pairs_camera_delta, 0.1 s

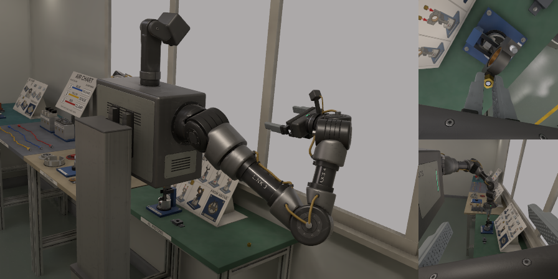R 224 -67 1436, -58 -18 80, 78 -43 46, 110. L -219 161 2198, -6 96 26, -47 20 -86, 13. Base. Camera 920, 6 -96 -26

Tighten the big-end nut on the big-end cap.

R: position x=+0 y=+0 z=+0 | L: position x=+0 y=+0 z=+0 rotation rx=-1.7 ry=+27.4 rz=+7.5 grip=-13 | base forward=+0 left=+0 turn_left=+0.0
